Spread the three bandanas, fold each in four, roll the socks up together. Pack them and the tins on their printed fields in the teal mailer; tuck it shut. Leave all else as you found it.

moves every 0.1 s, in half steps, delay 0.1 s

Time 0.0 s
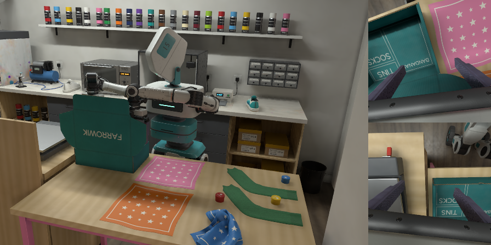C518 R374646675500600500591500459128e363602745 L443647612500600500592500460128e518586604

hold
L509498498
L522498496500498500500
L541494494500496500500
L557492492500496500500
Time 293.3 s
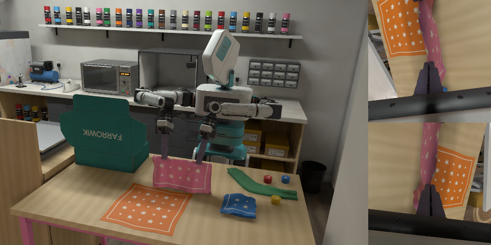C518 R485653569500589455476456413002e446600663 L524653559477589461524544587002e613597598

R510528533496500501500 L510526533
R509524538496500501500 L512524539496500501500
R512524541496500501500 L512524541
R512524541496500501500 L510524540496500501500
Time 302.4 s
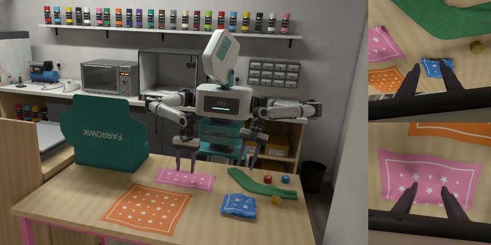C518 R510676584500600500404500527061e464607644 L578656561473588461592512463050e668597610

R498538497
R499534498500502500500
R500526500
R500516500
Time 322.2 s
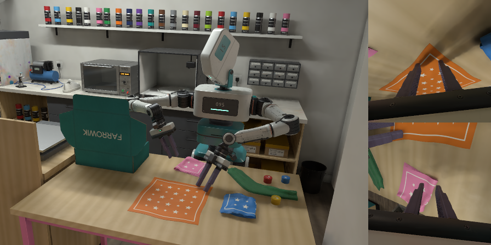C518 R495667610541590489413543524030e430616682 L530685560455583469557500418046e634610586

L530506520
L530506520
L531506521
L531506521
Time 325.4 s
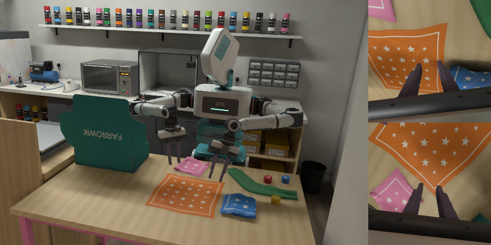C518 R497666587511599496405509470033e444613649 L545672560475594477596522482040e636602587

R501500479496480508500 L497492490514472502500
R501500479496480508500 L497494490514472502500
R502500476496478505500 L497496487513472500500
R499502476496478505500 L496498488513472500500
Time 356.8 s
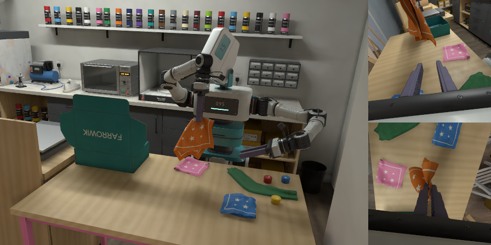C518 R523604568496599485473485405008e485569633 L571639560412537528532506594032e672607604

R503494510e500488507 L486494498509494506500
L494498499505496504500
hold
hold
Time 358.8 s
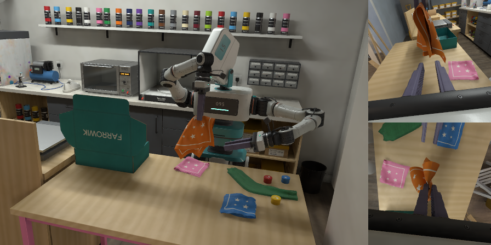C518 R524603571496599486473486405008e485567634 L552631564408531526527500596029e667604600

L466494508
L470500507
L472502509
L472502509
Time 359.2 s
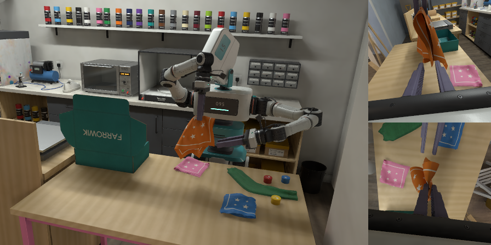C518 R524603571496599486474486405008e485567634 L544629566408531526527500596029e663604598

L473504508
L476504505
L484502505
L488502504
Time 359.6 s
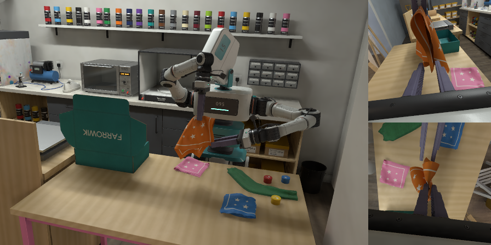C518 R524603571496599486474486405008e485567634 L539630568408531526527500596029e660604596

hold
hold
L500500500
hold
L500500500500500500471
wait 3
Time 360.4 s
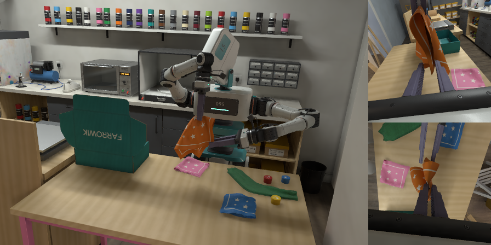C518 R524603571496599486473486405008e485567634 L537630568408531525527500596029e660604595

hold
hold
hold
hold
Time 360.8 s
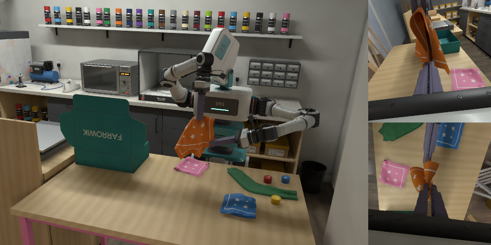C518 R524603571496599486473486405008e485567634 L537630568408531525527500596002e660604595

hold
hold
R500498503 L504494499500500497500
R498494504497500500500e490488510 L510486500498500494500
R498490507494500499500e483482518 L516480501496500488500
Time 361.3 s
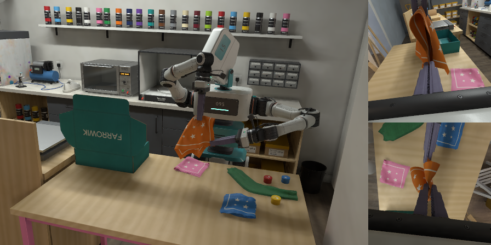C518 R524602571496599486474486405008e485567634 L538629568409532525527500596002e660603595

R497490510492500499500e481484517 L520474503496500485500
R497488510492500499500e479488519 L524466502497500482500
R496486511492500499500 L528462501494500479500
R496484511490500500500 L528458501494500479500
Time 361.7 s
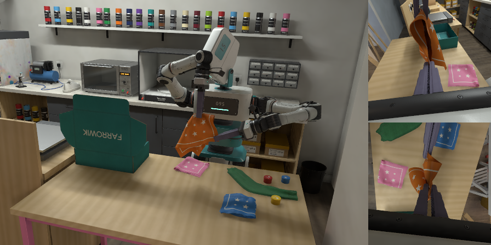C518 R523600573497598480474480406008e481564638 L542622569413543524527500596002e661596597

R496484511489500499500 L527460502494500479500
R497482512490500497500 L524458505493502478500e490444513
R497482515492500496500 L518456507495502476500
R498484517491498494500 L513454507495500476500
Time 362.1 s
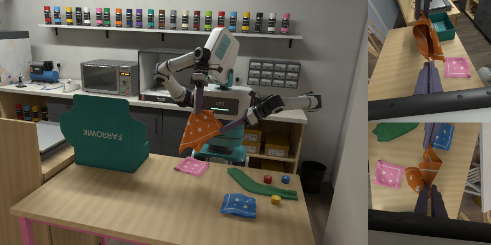C518 R522596576498596472473473408008e475562642 L548613569422558522527500596002e660584600

R497486515490498493500 L510456510493500478500
R497486515491500494500 L509454511493500478500
R499484516492500493500 L506454511495500476500
R499484516492498493500 L504458509494500479500
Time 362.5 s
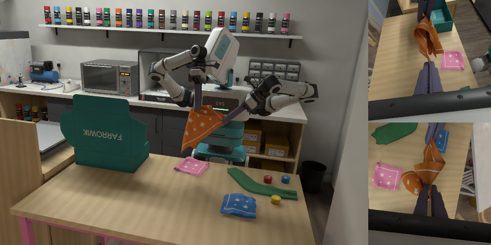C518 R522593579502594465472467410008e469561647 L550603572433572519527500596002e655573602

R497488512494500495500 L504464509495500484500
R499492508495500496500 L503472508496500488500
R500494507496500498500 L504482505498500491500
R500496503499500498500 L501492502
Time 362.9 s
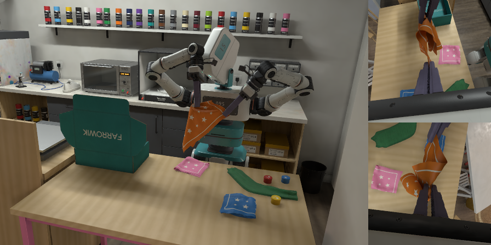C518 R521590582506592460472463411008e465562650 L551596573442580516527500596002e649565604

L500498500
hold
R500502500
hold
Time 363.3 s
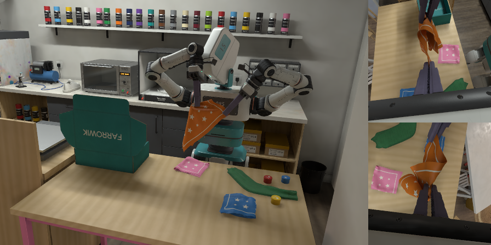C518 R521590582507591460472463411008e464562651 L551595573443581516527500596002e647564604

hold
R500500500500500500532
hold
hold
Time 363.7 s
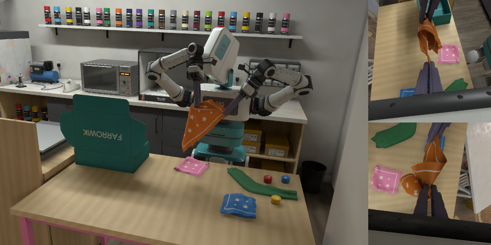C518 R521590582507591460472463411011e464562651 L551595573443581516527500596002e647564604

hold
hold
hold
L500498500499500498500
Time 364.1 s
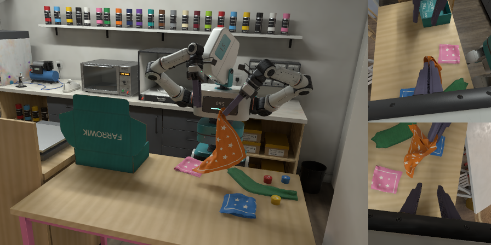C518 R521590582507591460472463411040e464562651 L551595573443581516527500596002e647564604

R494496505499498496500 L501494502498500497500
R484492509497498490500 L502488506498500494500
R475490514497496482500 L504480509497500490500e483476513
R469488519497494477500 L507474512496500485500
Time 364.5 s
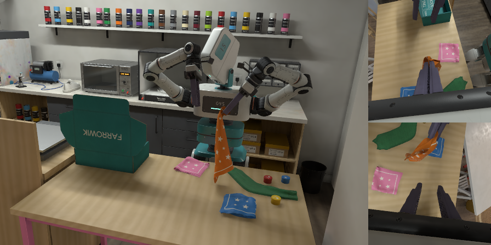C518 R519589583512590459471464412040e461563652 L552593574446583515527500596002e646563605

R464496522499494473500 L507470515495500484500
R467508523501494472500 L507472515495500484500
R473528523504492472500 L504476515495500486500
R480546523505492471497 L502480516495500486500
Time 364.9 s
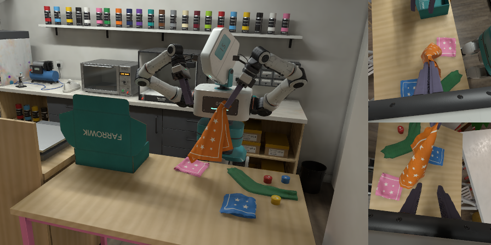C518 R512589588532586460468470410040e449572659 L553587577456589512527501596002e641557608

R481556522507492470500 L501480514495500486500
R481560525508492471500 L499482516496500488500
R481562525508492471500 L499482516496500488500
R483562523507492472500e466560551 L501482514496500488500
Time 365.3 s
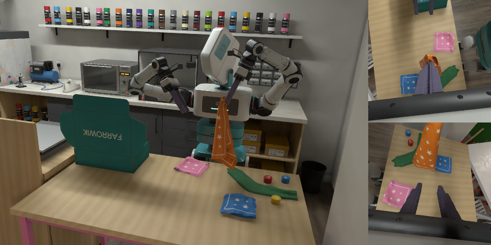C518 R508602593553578466468481407040e437587668 L554583581465593508527502596002e635552611

R483562523507492472500e471556555 L500482513496500488500
R481560525508494471500e477552555 L500482513493500488500
R481558522507494472497 L501482514494500489500
R483554521505492474500 L499484516496498488500
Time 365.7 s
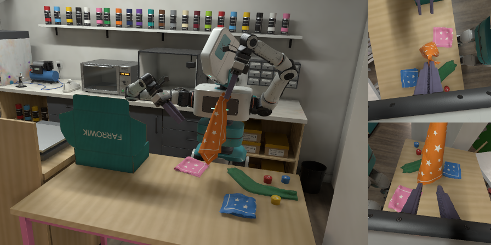C518 R503616598570566473470493405034e431600679 L554579584474596504527503596002e630548615

R488542517504494479500 L500488510497500492500
R490528513505496486500 L499492506498500494500
R495514506
R498506501502500499500
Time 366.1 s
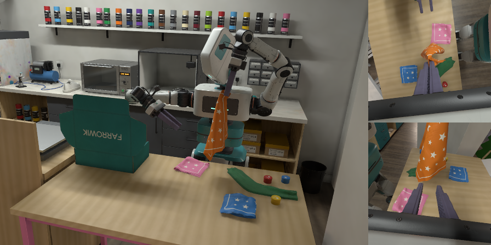C518 R501624602580556478473499404034e429606687 L554576586480598502527503596002e625546617

hold
hold
hold
hold
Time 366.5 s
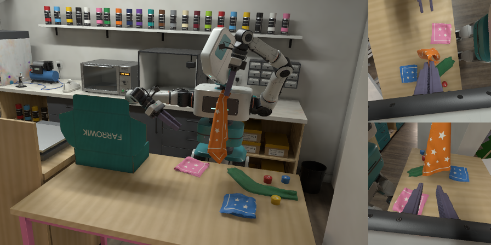C518 R501624602580556478473500404034e429607687 L554576586480598502527503596002e625546617

hold
hold
hold
R502500499 L500500500500494500500
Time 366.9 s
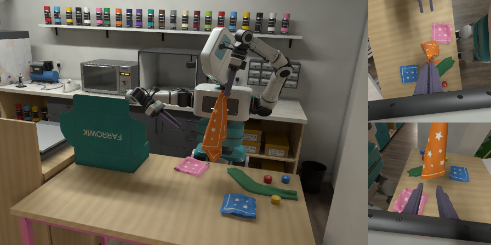C518 R501624602580556478473500404034e429607687 L554576586480598502527503596002e625546617

L500498500501488502500
R504502499 L500498500503482500500
R506504498499500498500 L501500502506476501500
R506504498 L498500501506470501500e501492512
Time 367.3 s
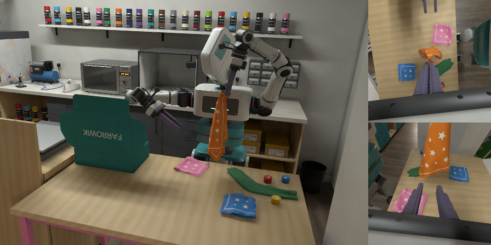C518 R502624601580556477473500404034e429607687 L554576586479598502516502599002e625546618

R506504498 L500498500506466501500
R507506500500500497500 L500498500506464501500
R508506497 L500500500507464502500
R508504497 L500500500508464501500
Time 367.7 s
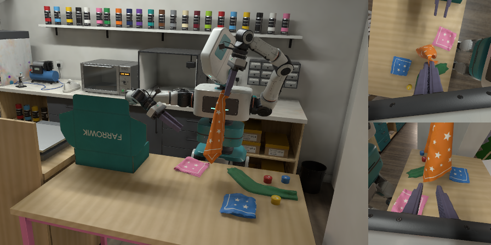C518 R503625601581554477473500404034e429607687 L553576586478598501490497599002e626544620

R506504498 L500498500507464500500
R506504498499500498500 L500498500507464500500
R506504498 L500500500506464501500
R508504497 L500500500507464502500e501490514
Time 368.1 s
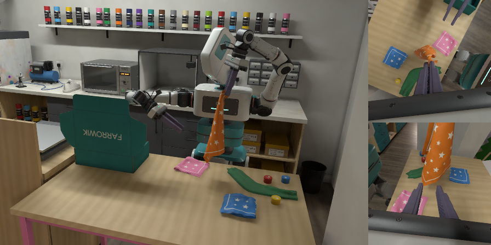C518 R504626600581554477473500404034e429608686 L554576586478598500463491593002e626543621

R508504497499500498500 L500498500507464502500
R506504498 L500498500506466501500
R506506498500500497497 L498500501507466500500
R508506497 L500500500507464500500
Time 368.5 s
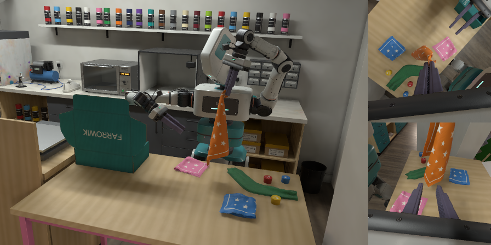C518 R506627600582553477473499404034e429608686 L553576586477597499440487579002e626542624

R508504497 L499498498507464502500e503502498
R506504498499500498500 L500498500507464502500
R506504498 L502500499507464500500
R506504498 L500500500507464500500e501498502
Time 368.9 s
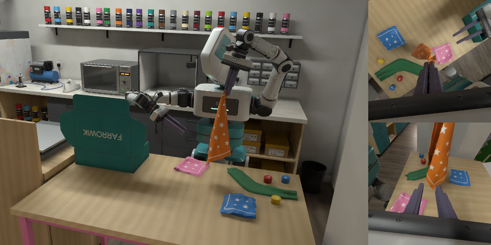C518 R507628599583551477473500404031e429609685 L554576586477597498421482559002e626541625

R506504498 L498498501506464501500
R508506497500500497500 L502500499507464502500e503500500
R508506497 L501500502507464502500
R506504498 L500500500507466500500e500500500
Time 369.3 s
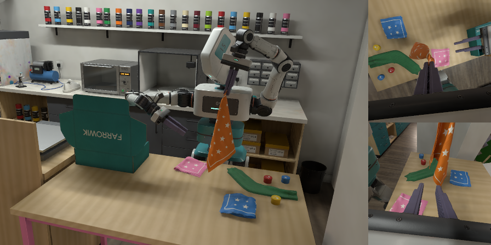C518 R509629599583550477473500404031e429609684 L553576586477597497408479534002e626541625

R507504500499500498500 L500498500507466500500e498502494
R506504498 L500500500507464500500
R506504498 L500500500506464501500
R508504497499500498500 L500498500506466501500e501500502
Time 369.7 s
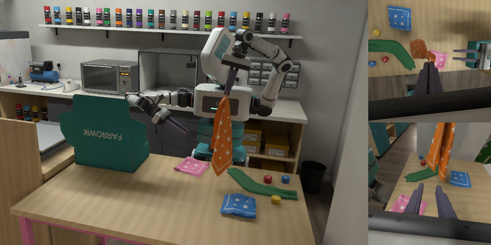C518 R510630598584550477473500404031e429610684 L553576586478598496403478507002e626541625

R508504497 L500498500507466502500
R508504497 L502500499508464501500
R506506498500500497500 L501500502507464500500e498498501
R506504498 L498498501506464501500
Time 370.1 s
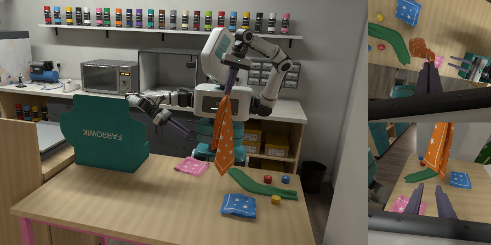C518 R512631598584549477473500404031e430610683 L554575586479598495405478479002e626540626

R506504498 L500500500506466501500e501504494
R506504498 L502500499506468501500
R506504498 L502500499506472501500
R504502499499500498500 L498498501506478501500
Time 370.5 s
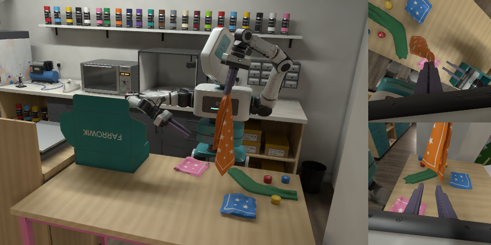C518 R513632597585548477473500404031e430611682 L554575586479598494413479455002e626541625

R503502500 L498498501503486500500
L500500500
L500500500500498500500
hold
